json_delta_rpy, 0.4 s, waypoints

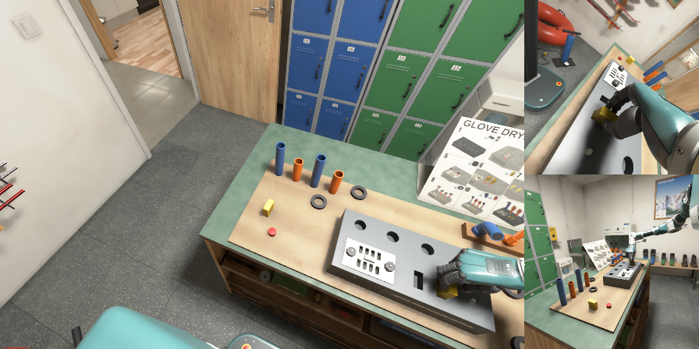R 433 -332 119, -2 9 -100, -1 100 9, 15, tips 16 30 124, 24 60 126, 6 59 126, -10 43 56, -22 41 51. Base. Camera 121 24 733, 57 25 -79, 40 -92 0

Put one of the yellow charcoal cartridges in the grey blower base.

{"arm": {"position": {"x": -1.5, "y": 2.8, "z": -8.2}, "rotation": {"roll": -3.6, "pitch": -1.5, "yaw": 0.0}, "grip": 0.01, "thumb": {"thumb_x": 2.6, "thumb_y": 19.2, "thumb_z": -6.0}, "index": {"index_x": -2.6, "index_y": -10.5, "index_z": -4.1}, "middle": {"middle_x": -0.8, "middle_y": -10.6, "middle_z": -5.0}, "ring": {"ring_x": -0.3, "ring_y": -0.5, "ring_z": -0.4}, "little": {"little_x": 0.4, "little_y": 0.0, "little_z": -0.1}}}
